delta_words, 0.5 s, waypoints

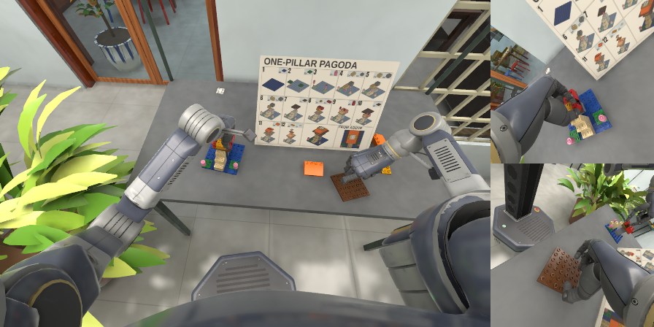R 355 609 295, 0 100 0, -97 0 -25, 36, tips 15 11 112, 15 82 113, 6 44 75, -10 40 66, -21 39 59. L -54 540 398, 0 100 0, -23 0 -97, 3, tips 15 -34 124, 16 -59 125, 6 -46 63, -10 -43 56, -22 -42 51. Base. Camera 644, 0 86 51, 100 0 0

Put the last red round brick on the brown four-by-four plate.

R tipaway 0 open 1t500500500i501500500m500500499r500499499l500500500 L left 4 down 4 near 1 close 3t502486495i503514495m500500500r500500500l500500500 B501500500
